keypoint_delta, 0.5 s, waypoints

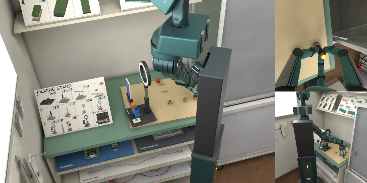R 289 1298 1545, 31 94 14, 86 -22 -47, 16, tips 0 -16 152, 14 8 152, -14 8 152. Base. Camera 1375, -4 64 77, 100 7 0

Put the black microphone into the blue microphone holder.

R499486501513496493487503507t500512494i485492491m515491491 B500500500
